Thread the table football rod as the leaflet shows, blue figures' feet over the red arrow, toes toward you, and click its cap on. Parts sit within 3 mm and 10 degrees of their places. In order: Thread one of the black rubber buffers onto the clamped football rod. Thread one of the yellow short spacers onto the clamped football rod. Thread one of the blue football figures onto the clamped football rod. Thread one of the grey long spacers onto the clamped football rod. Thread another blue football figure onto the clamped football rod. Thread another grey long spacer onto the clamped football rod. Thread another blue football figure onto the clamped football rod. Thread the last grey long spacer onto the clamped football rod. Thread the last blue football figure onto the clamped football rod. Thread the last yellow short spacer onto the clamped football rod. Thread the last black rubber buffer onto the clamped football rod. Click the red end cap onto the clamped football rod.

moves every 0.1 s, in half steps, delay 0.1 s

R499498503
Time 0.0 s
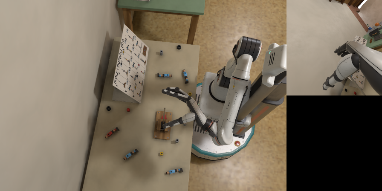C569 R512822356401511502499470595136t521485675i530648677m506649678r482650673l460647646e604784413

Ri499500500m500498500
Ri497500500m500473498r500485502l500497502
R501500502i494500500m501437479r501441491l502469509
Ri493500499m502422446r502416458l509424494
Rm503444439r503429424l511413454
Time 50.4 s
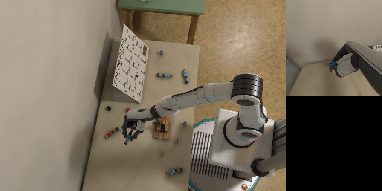C569 R469857334469572438410499544002t521550676i523583678m510564589r485561579l469560572e585736345

R566432564499484498500
R576438572499482498500
R584446576501482497500
R591454579499482496500
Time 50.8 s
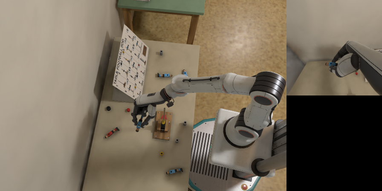C569 R485843348476572435406498533002t521550676i523583678m510564589r485561579l469559572e600733343

R591462576498482497500
R586474569499482498500
R579484562501482497500
R566494549499484496500
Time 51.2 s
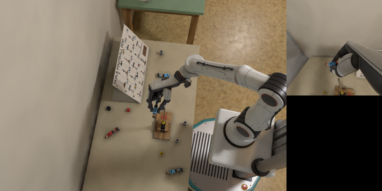C569 R504837363483572433403498523002t521550676i523583678m510564589r485561579l469559572e605733342

R552502537499486496500
R532512519498490497500
R513520501499492498500
R502516496
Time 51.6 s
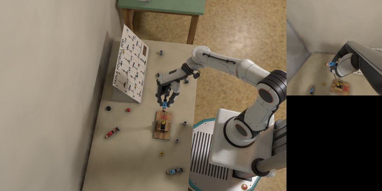C569 R512839367488572431401499516002t521550676i523583678m510564589r485561579l469559572e603733346

hold
hold
hold
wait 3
R499500498
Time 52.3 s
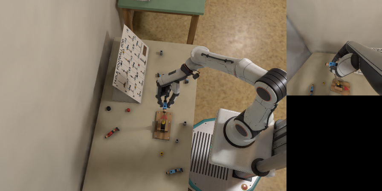C569 R512839367489572431401500515002t521550676i523583678m510564589r485561579l469559572e602733346

hold
hold
hold
R504500502500504500500
R508502504500512500500
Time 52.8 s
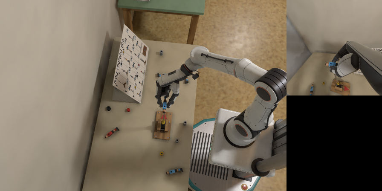C569 R512840367488572431401500516002t521550676i523583678m510564589r485561579l469559572e602733346

R508504504500514500500
R506506501
R503508501
R500508500
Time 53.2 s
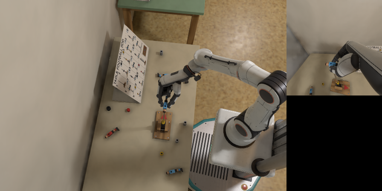C569 R513841368484572432403500522002t521550676i523583678m510564589r485561579l469559572e604733344

R500508500t503516495i502484495
R500508500
R500508500
R500508500
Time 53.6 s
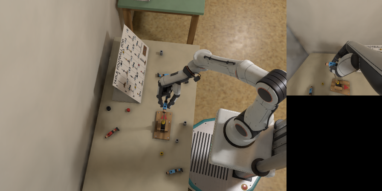C569 R512843368484572432403500522002t522550676i522583678m510564588r485561579l469559572e603733346

R501508502
R503510501
hold
hold
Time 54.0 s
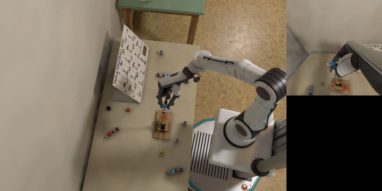C569 R512845368484572432403500522002t522550676i522583678m510564588r485561579l469559572e602733347

hold
R500516500
R500534500
R500552500
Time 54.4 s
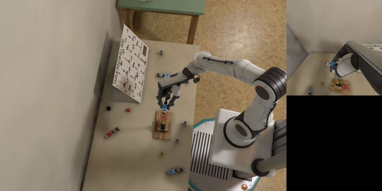C569 R512849367485572432402500522002t522550676i522583678m510564588r485561579l469559572e600734349

R501566502
R501582502
R501592502
R501592502
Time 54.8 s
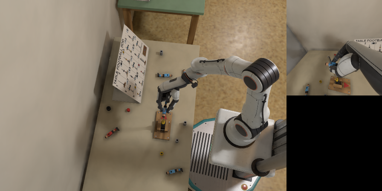C569 R512866367485572432402500522002t522550676i522583678m510564588r485561579l469559572e590738362

R503594501
R503594501
R503594501
R503588501
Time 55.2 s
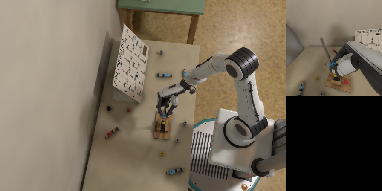C569 R512886367485571432402500522002t522550676i522583678m510564588r485561579l469559572e578748378

R503582501
R503568501
R503554501
R503538501
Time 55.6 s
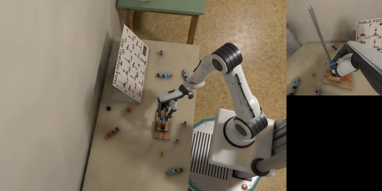C569 R512902367485571432402500522002t522550676i522583678m510564588r485561579l469559572e570760389

R503524501
R502510499
hold
R503498501
